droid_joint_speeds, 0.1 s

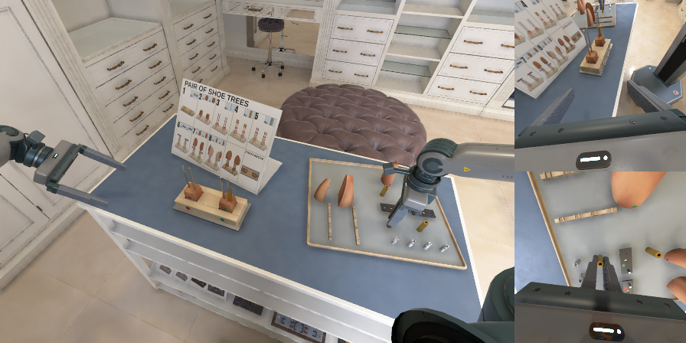R joints 66 90 -95 115 -103 65 -15, 384 -555 42, 0 0 -100, 68 -73 0, 13. L joints 76 29 -90 35 139 -90 72, 721 219 134, -24 -75 -62, -95 30 0, 128. Torso joints 815. Base. Head -19 46. Camera 132 -28 681, 66 -23 -72, -33 -95 0

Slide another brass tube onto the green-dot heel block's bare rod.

[0.12, -0.12, 0.18, 0.22, 0.04, 0.34, 0.25, 0.95, 0.00, 0.00, 0.00, -0.01, 0.00, -0.01, 0.00, 0.00, 0.000, 0.000, 0.000, 0.00, 0.00, 0.00]
